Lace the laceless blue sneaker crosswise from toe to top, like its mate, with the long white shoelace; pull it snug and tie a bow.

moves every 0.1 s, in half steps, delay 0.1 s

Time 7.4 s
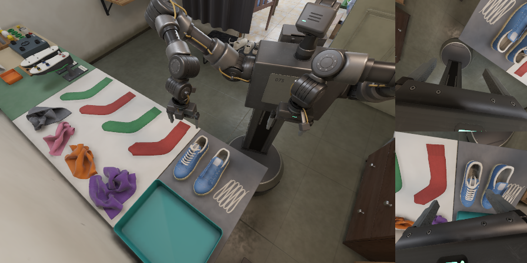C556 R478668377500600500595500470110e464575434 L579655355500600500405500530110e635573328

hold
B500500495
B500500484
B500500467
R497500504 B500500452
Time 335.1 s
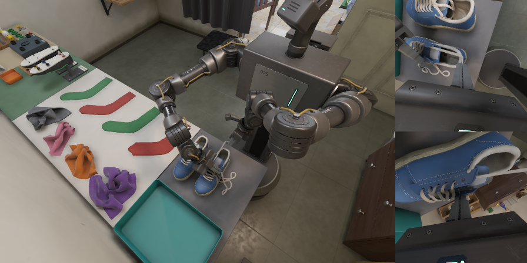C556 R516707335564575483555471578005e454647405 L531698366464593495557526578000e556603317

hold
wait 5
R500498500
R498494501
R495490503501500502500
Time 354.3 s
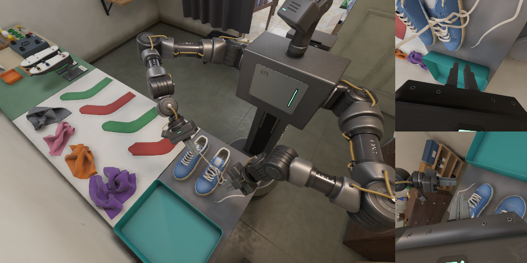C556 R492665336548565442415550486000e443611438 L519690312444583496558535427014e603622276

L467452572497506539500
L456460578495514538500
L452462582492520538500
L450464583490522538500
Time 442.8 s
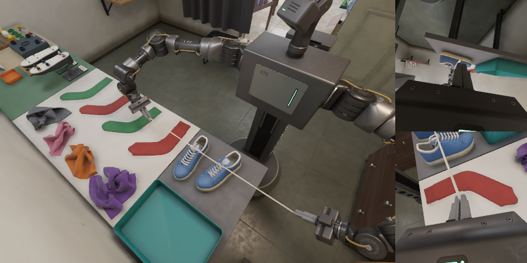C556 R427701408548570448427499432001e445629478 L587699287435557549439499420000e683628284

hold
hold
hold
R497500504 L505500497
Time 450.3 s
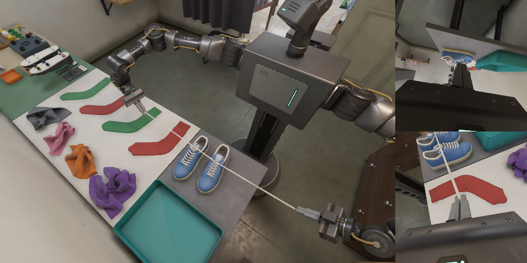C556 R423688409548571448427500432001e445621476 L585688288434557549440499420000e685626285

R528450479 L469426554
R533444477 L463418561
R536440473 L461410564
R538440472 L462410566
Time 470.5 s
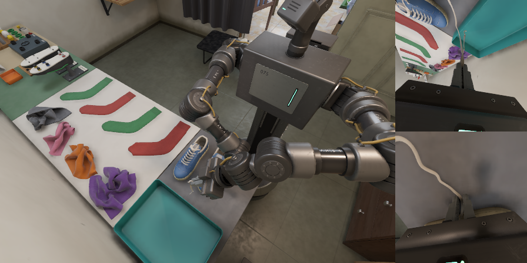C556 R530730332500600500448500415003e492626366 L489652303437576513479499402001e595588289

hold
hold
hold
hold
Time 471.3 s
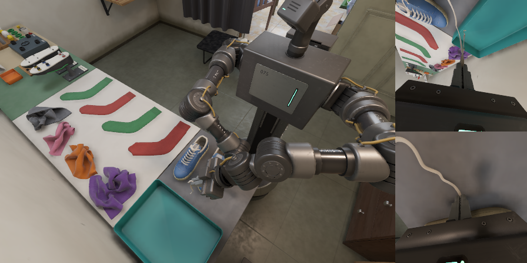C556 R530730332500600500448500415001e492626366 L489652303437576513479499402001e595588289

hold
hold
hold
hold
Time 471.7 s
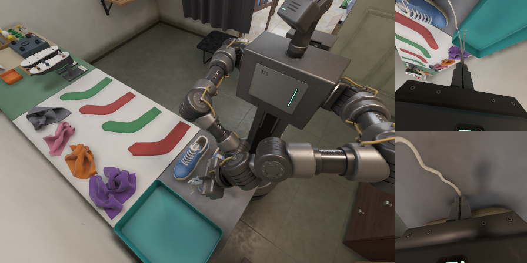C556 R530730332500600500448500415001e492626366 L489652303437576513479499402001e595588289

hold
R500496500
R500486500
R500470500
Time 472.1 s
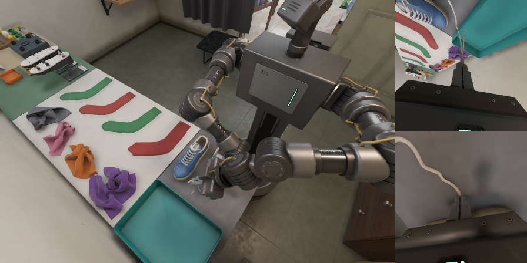C556 R530730332500600500448500415001e492626366 L489652303437576513479499402001e595588289

R500456500
R500442500496500497500
R501434502494500492500
R503430505489500483500 L503500501
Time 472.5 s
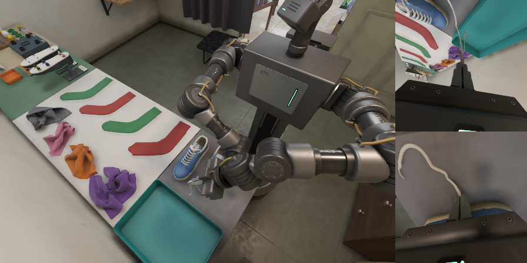C556 R530722332501600499448500415001e490620367 L489652303437576513479499402001e595588289

R506430508485498474500e432462552 L504500500
R508432512479498463500 L509496500
R509432513476498456500 L515494499501502497500
R510434515473496451500 L521494498
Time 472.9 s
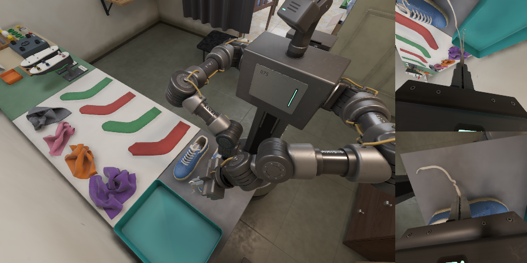C556 R531709333516598490449499414001e478613377 L490652303437576513479499402001e596588289

R507436514472494449500 L525494496
R501444515474492448500 L526494498499502498500
R495450516476488447500 L528492497
R489458519477484449500 L528492497499504498500
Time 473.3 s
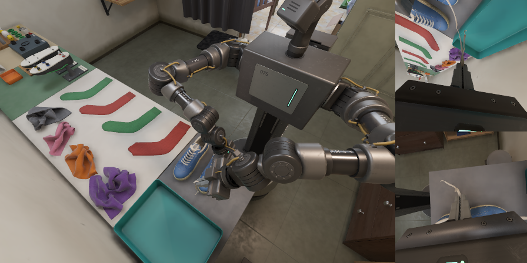C556 R532696336547584474452501413001e458618397 L494651302438577514478500402001e600586287

R483462520477480449500 L528492497
R480466519479478450500 L527494496
R479470520481478449500 L527494496499502498500
R481476516482480451500 L528494497
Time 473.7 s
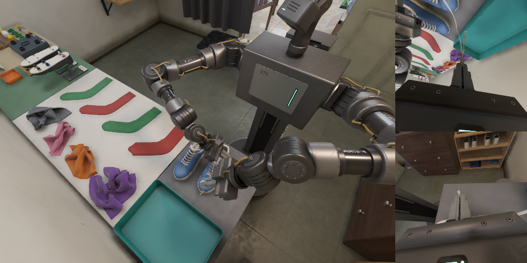C556 R529688340576559471463502407001e448631415 L499649302439578514477499403001e605585286

R480482514482480451500 L528492497501502497500
R483488511486480453500 L525490505
R485494505488480454500 L524484513500502500500
R490498503491484460500 L522478527500502500500
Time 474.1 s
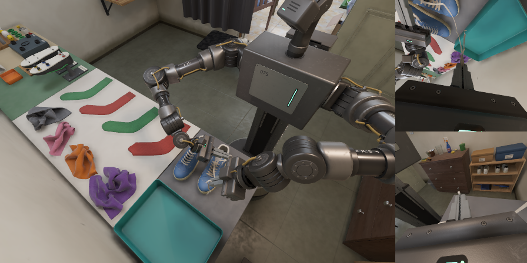C556 R525684343593528478477500403001e446643422 L505648302440579515476500403001e609584285

R492502502494486465500 L520470544
R495500503496490473500 L516462564e504462522
R496500502497492481500 L512456577
L511452584
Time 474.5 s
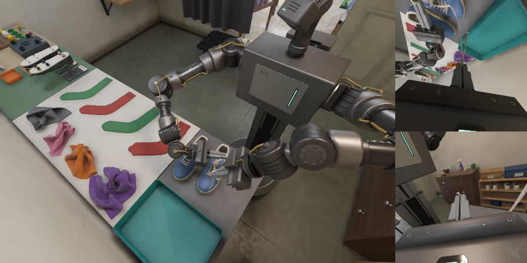C556 R523684343599504487487500401001e449653420 L508643309440578516475500403001e612579287

L512452586
L510456587
L509462589
L506472593
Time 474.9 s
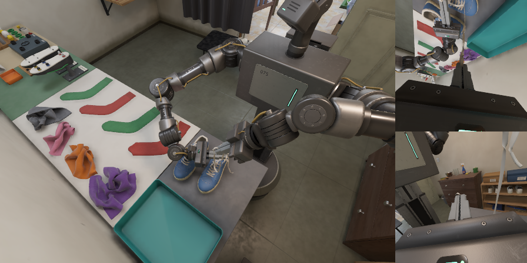C556 R523684343599500488488500401001e450655419 L510634326440578515475500403001e611571293

L505480596e476462546
L504492598
L505504596
L505516596
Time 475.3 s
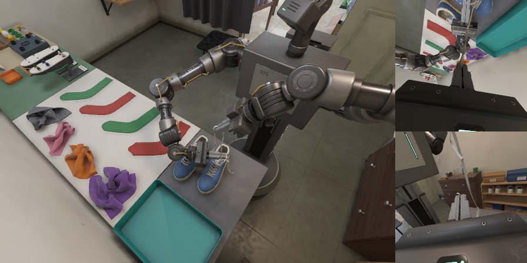C556 R523684343599500488488500401001e450655419 L511629344440579515475500403001e606564302

L505526591
L506538589
L509546585e445490550
L510556578e441496552
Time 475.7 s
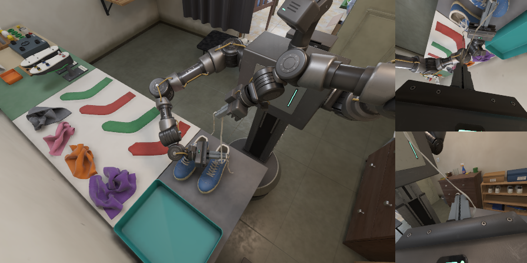C556 R523684343599500488488500401001e450655419 L512634362440579515475500403001e597561310

L509562572e438502551
L509574563e434516546
L506578553
L504584540
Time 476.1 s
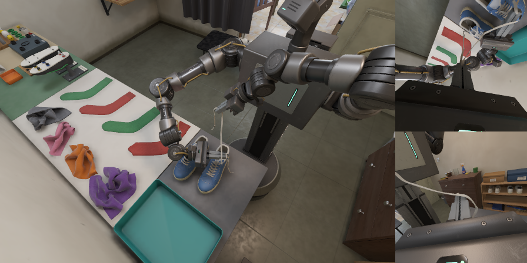C556 R523684343599500488488500401001e450655419 L514646376440579515475500403001e585561320

R500500500 L504590531
L504594516
L502594504e439560508
L501594488e448568495
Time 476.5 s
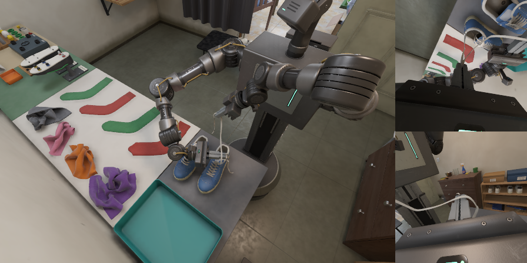C556 R523684343599500488488500401001e450655419 L514663383440579516475500403001e571570326

L498590479e457572481
L498582474
R500500500499500498500 L497568472
R500500500 L500552478
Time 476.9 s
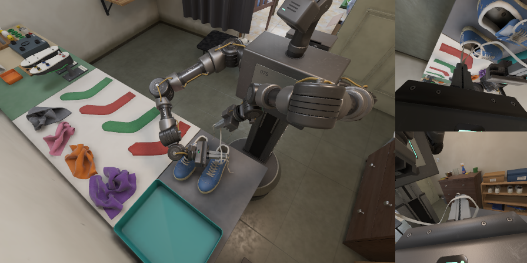C556 R523684343599501488488500401001e450655419 L514681380440579516475500403001e562583323

L499534485
L499518494
hold
hold
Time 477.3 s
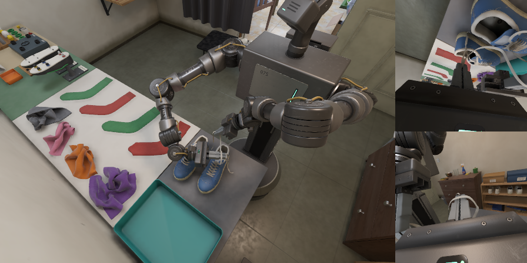C556 R523684343599500488488500401001e450656419 L514689376440579516475500403001e560592318

hold
hold
hold
hold
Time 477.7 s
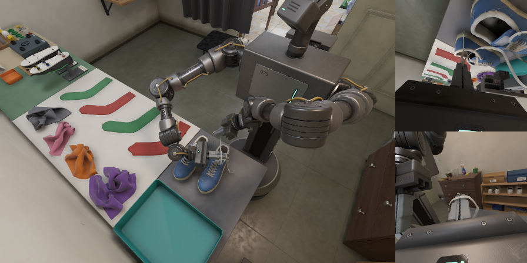C556 R523684343599500488488500401001e450656419 L514689376440579516475500403001e560592318

hold
hold
hold
hold
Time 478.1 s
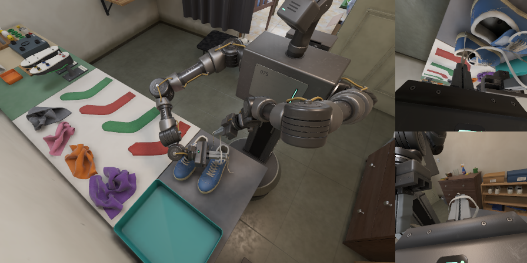C556 R523684343599500488488500401001e450656419 L514689376440579516475500403001e560592318

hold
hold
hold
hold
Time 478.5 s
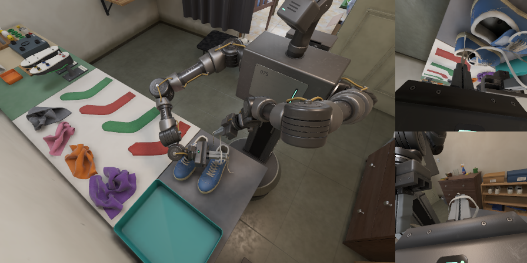C556 R523684343599500488488500401001e450656419 L514689376440579516475500403001e560592318

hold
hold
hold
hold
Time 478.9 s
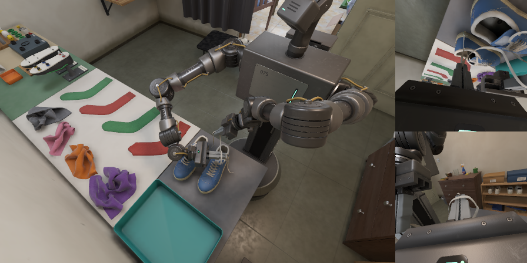C556 R523684343599500488488500401001e450656419 L514689376440579516475500403001e560592318

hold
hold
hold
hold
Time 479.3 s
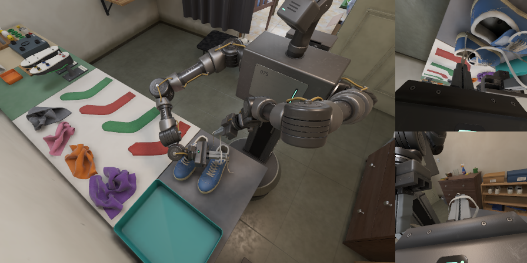C556 R523684343599500488488500401001e450656419 L514689376440579516475500403001e560592318

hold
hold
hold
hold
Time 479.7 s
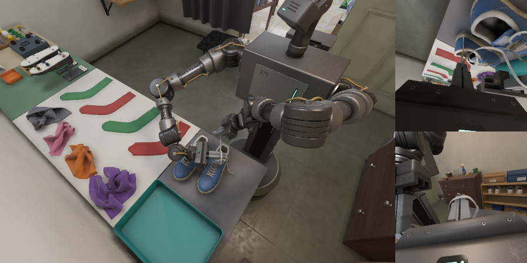C556 R523684343599500488488500401001e450656419 L514689376440579516475500403001e560592318

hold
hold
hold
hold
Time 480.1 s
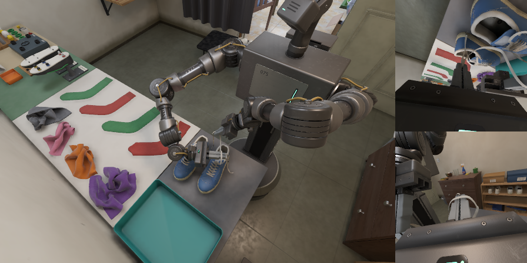C556 R523684343599500488488500401001e450656419 L514689376440579516475500403001e560592318

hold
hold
L502500499499500498513
hold
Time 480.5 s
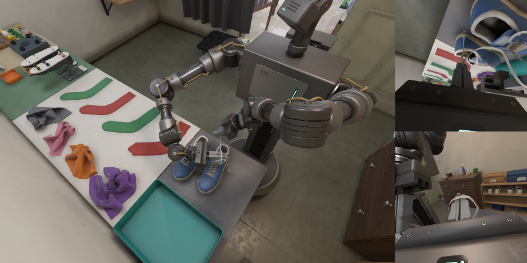C556 R523684343599500488488500401001e450656419 L514689376440579516475500403001e560592318

L500498500
hold
hold
hold
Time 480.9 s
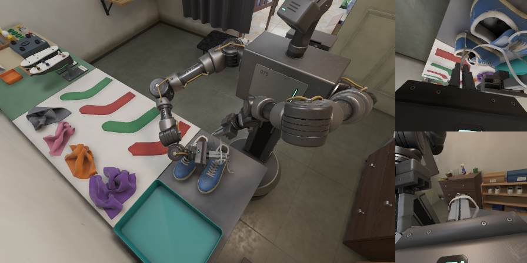C556 R523684343599500488488500401001e450656419 L514689376441579515475500403014e560592318

hold
hold
hold
L504498498501502502500
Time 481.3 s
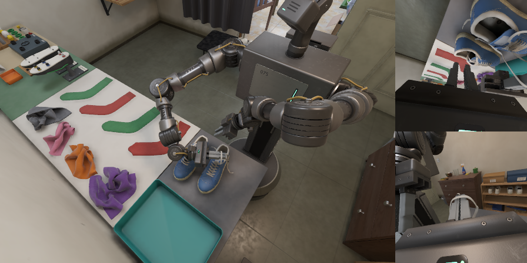C556 R523684343599500488488500401001e450656419 L514689376441579515475500403014e560592318

L509494496502506504500
L520490490503510505500
L531484487501514506500
L540480482503520510500
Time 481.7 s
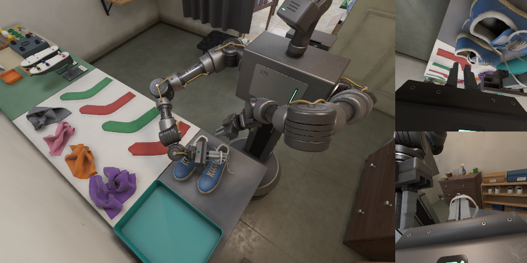C556 R523684343599500488488500401001e450656419 L515688375440578518471500404014e563593314

L549476478506524513492
L552482470511526517500
L553488462514524524500
L551500454521522532500e674686351
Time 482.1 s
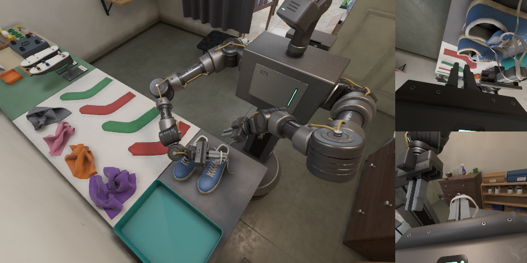C556 R523684343599500488488500401001e450656419 L524684371437572530458500409005e575600296

L550510448524520539500e721728374
L548518440529518544500e750728422
L547520437530518546500
L539520431529518544500
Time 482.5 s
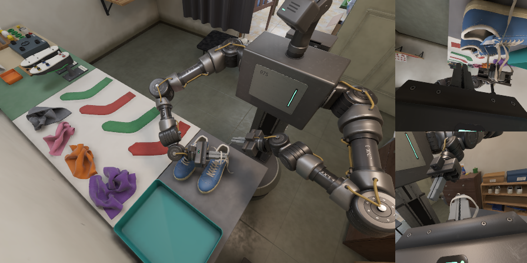C556 R523684343599500488488500401001e450656419 L534685362428551548445502416003e613638273

L529520432527518540500
L516520429523518533500
L507520429521520525500
L497518432516520519500
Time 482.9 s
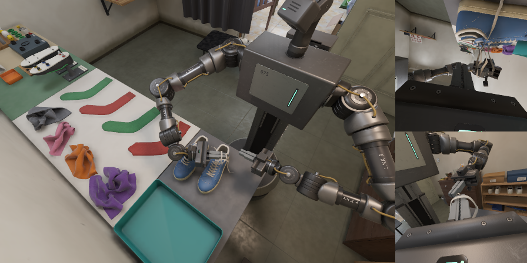C556 R523684343599500488488500401001e450656419 L540689349425521563436500423003e645655275

L487518439514520515500
L479518453513518512500
L469520464511516508500
L463520476508514507500
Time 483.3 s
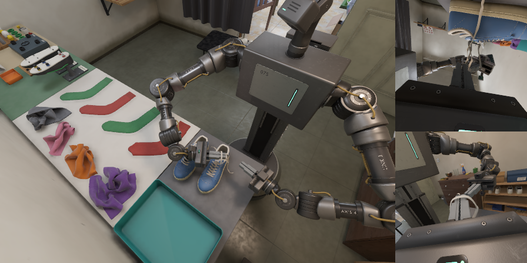C556 R523684343599500488488500401001e450656419 L539693336433507574426500432003e644658275

L462518483504510504500
L469514491504508503500
L477510494
L486506498501504502500
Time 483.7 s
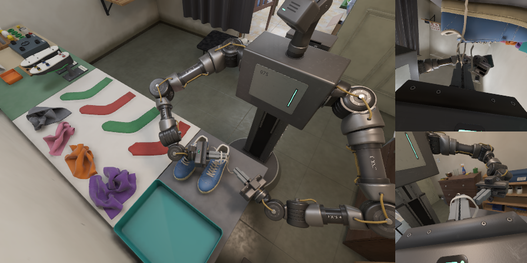C556 R523684343599500488488500401001e450656419 L532696332438501579421500438003e635662276

hold
L498500501
hold
hold
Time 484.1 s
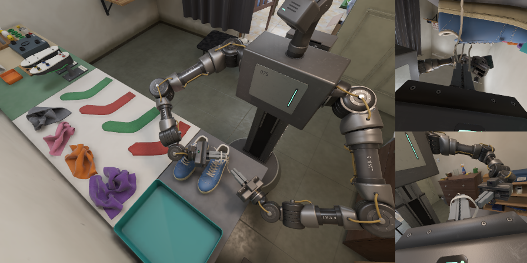C556 R523684343599500488488500401001e450656419 L530697332440500580420500440003e632663277

hold
L495500503500500500495
L487500506
L479500513
L475500517
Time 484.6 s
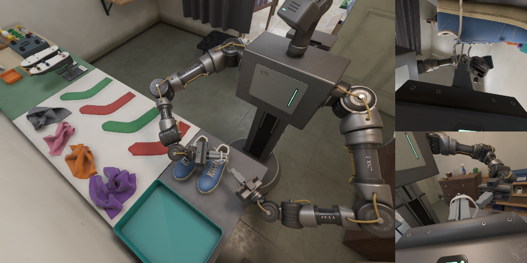C556 R523684343599500488488500401001e450656419 L528697333440500580420499440000e631663277

L470500524
L470500529
L470500530e467504505
L477500530
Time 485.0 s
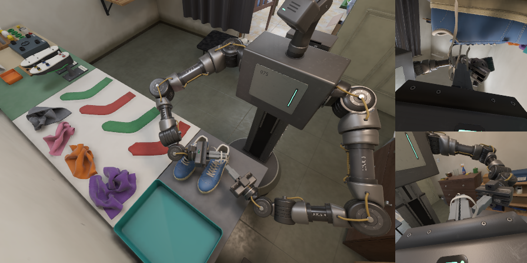C556 R523684343599500488488500401001e450656419 L523697337440500580420500440000e626665278

L479500530
L483500529
L485498528
L488498526500500500518
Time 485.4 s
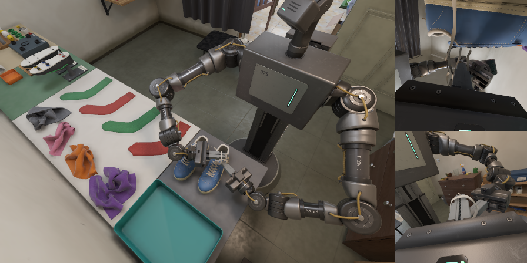C556 R523684343599500488488500401001e450656419 L519697343440500580420500440000e621666279

L490500525
L493500521
L495500516
L496500511
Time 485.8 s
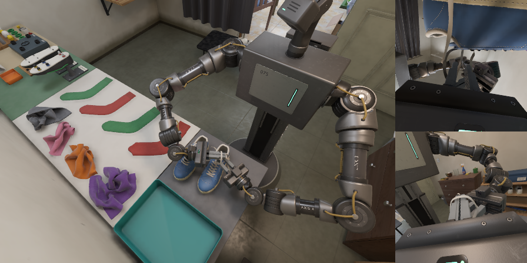C556 R523684343599500488488500401001e450656419 L517697348440500580420500440018e618667280

L499500507
L498500505
L500500504
hold
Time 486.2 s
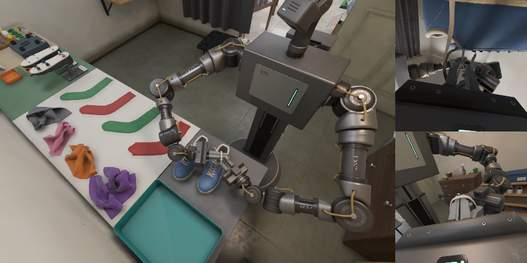C556 R523684343599500488488500401001e450656419 L516697349440500580420500440018e617668280

hold
hold
hold
hold
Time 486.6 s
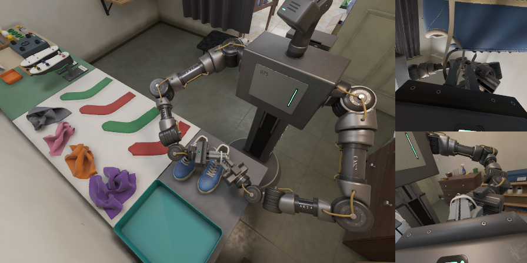C556 R523684343599500488488500401001e450656419 L516697349440500580420500440018e617668280

L492500511
L484500521
L477500530
L479498529
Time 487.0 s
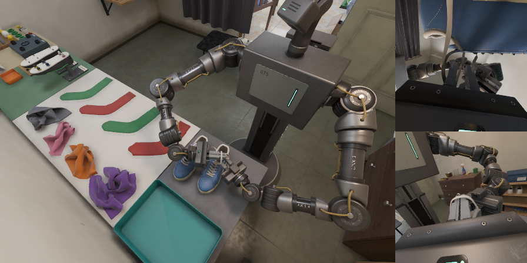C556 R523684343599500488488500401001e450656419 L515697352440500580420500440018e616669281

L487500518
hold
L500500500
L500500500500498500491
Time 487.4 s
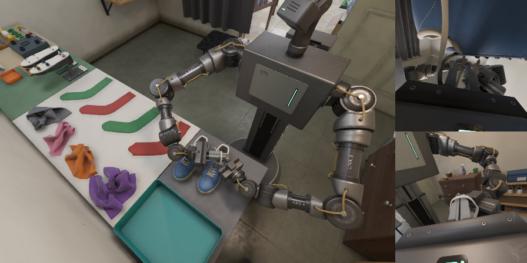C556 R523684343599500488488500401001e450656419 L512697355440500580420500440018e612670282

L500500500500498500491
L500500500500500500491
L500498500500500500487
hold
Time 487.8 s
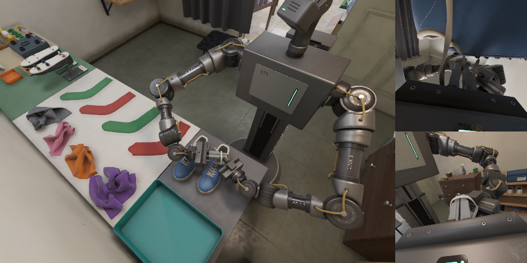C556 R523684343599500488488500401001e450656419 L512697355440500580420500440008e613670282

hold
hold
hold
hold
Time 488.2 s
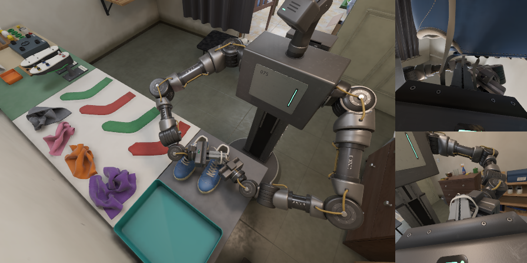C556 R523684343599500488488500401001e450656419 L512697355439500580420500439001e612670282

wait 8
R500502500502500508500
R501504502503502519500
R500508504504502531500
R499512507505502542500
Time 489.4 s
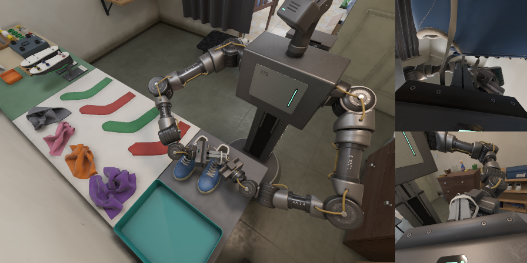C556 R523685343599507487487500401001e449653419 L512697355439500580420500439001e612670282

R496514506509502554500e488398486
R493516508509504563500
R491518509511504566500
R489518510512506568500
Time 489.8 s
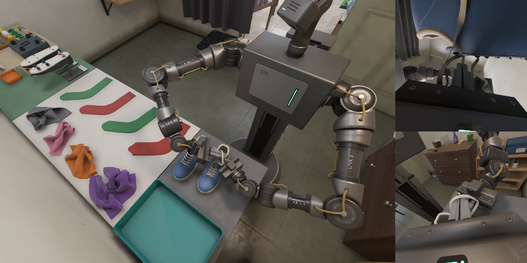C556 R522688345589543487485500401001e447635417 L512697355439500580420500439001e612670282

R489514510513506567500
R489514510514508569500
R489512510516510568500
R487510511516512568500
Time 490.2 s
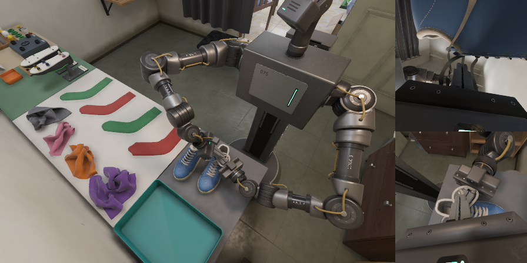C556 R520691347561578488480501402001e450616411 L512697355439500580420500439001e612670282

R487508511518512567500e574406420
R486508512519512564500e589416413
R487504509516512559500e593428418
R488502508513510549500e588446429
